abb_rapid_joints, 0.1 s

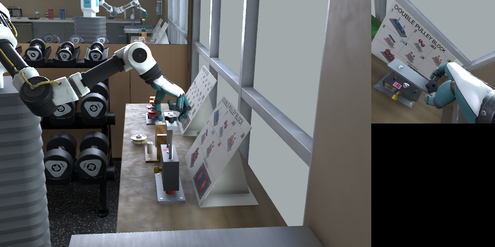R joints 27 51 90 42 -81 11, 509 -539 273, -1 -1 -100, 97 -23 -1, 46, tips 15 16 124, 23 77 125, 6 78 125, -10 40 66, -21 39 60. Torso joints 447. Base. Camera 59 -1771 661, 36 88 -30, 93 -37 2
MoveAbsJ [26.6,50.7,89.9,41.9,-80.9,11.2], vmax, fine, tool0;
g_MoveTo 46.2;
Set_thumb [15.5,16.1,124.0];
Set_index [23.4,77.2,125.1];
Set_middle [5.9,77.5,125.2];
Set_ring [-9.7,40.5,65.9];
Set_little [-21.1,39.0,59.7];
Set_torso [447.0];
Set_base [0.0,0.0,0.0];

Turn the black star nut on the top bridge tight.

MoveAbsJ [31.6,53.6,81.0,61.4,-80.8,-18.0], vmax, fine, tool0;
g_MoveTo 43.8;
Set_thumb [15.5,19.2,124.0];
Set_index [23.4,74.6,125.1];
Set_middle [5.9,74.5,125.1];
Set_ring [-9.8,40.6,65.7];
Set_little [-20.8,38.9,59.8];
Set_base [0.0,0.2,0.0];
